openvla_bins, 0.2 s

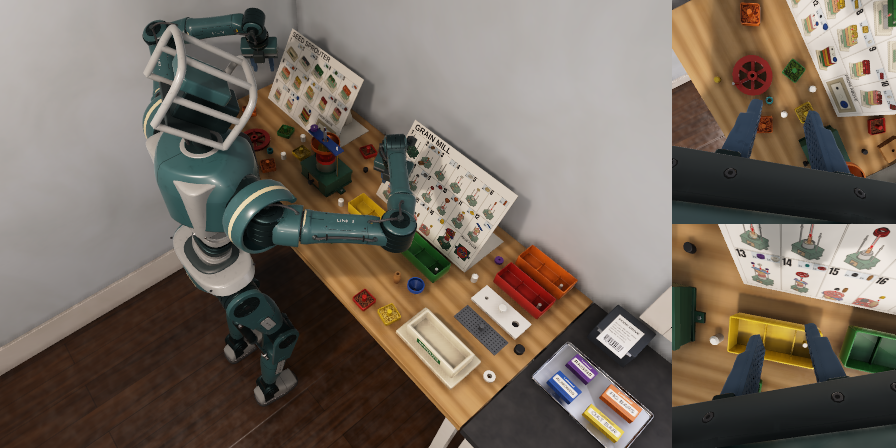R 177 -131 1590, 7 41 91, 89 39 -24, 42. L -237 -516 1664, 0 33 94, 100 -1 0, 43. Base. Camera 1371, 0 -61 -79

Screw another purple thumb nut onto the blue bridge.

157 159 123 132 100 85 97 128 128 128 128 128 128 100 128 128 128
